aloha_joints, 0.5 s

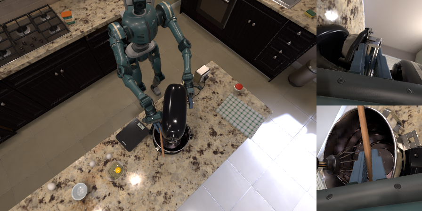R joints 80 19 -41 31 -138 52 41, 802 -320 1122, 78 -1 -63, -38 -80 -47, 10. L joints 73 -1 -62 40 -142 23 108, 777 -51 1112, 84 -45 -29, 24 -18 96, 16. Torso joints 465. Camera 1003 -461 2080, -34 21 -92, 54 84 0
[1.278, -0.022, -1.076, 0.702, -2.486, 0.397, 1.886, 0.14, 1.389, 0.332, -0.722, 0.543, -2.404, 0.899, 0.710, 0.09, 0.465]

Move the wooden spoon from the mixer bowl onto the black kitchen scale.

[1.280, -0.027, -1.077, 0.685, -2.465, 0.390, 1.874, 0.08, 1.295, 0.493, -0.723, 0.959, -2.427, 1.097, 0.885, 0.00, 0.465]
